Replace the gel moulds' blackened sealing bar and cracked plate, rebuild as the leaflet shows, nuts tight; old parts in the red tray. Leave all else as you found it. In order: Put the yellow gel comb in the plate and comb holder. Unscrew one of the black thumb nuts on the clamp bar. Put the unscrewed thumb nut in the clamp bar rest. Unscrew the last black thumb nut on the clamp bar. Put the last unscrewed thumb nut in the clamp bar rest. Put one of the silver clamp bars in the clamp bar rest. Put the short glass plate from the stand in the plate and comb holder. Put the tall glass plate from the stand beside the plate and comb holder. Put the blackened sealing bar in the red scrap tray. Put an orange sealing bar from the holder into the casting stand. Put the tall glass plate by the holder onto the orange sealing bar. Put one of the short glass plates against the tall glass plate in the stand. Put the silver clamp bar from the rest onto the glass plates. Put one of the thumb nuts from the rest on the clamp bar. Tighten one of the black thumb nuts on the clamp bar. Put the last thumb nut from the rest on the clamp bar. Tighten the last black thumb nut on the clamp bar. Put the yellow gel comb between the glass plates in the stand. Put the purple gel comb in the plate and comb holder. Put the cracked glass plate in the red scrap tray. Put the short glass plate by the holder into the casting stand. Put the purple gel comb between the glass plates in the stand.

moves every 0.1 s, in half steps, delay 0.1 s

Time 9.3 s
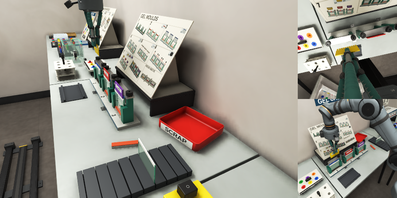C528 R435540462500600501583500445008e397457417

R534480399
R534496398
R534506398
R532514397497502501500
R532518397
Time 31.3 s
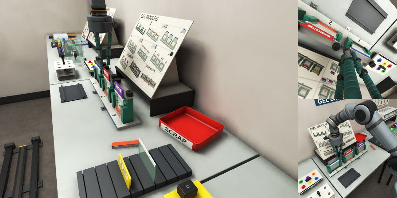C528 R443563461500600500401500486025e402467425

hold
hold
R500500500500492500500
R500500500500450500500
R500500500500406500500
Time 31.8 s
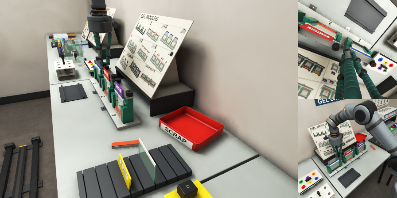C528 R443563461500600500402500479024e402467424

R500500500500384500500
R500500500500380500500
R500500500500380500500
R500500500500380500500
R500500500499380502500
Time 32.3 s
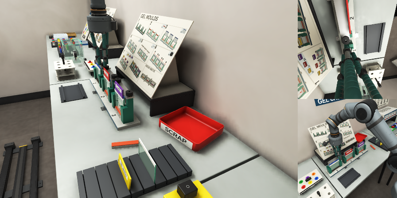C528 R443563461501600501472501404024e404465423

R500500500499380502500
R500500500499380502500
R500500500499380502500
R500500500499380502500
R502500501500380500500
